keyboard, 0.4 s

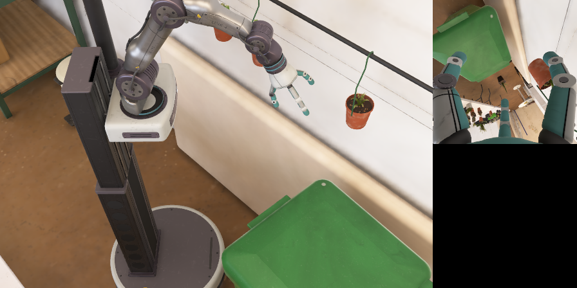R 156 1083 1008, 45 89 -10, 86 -46 -20, 117, tips 0 -65 123, 56 33 123, -56 32 123. Camera 2403, -5 78 62, 100 6 0

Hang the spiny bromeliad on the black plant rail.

esc
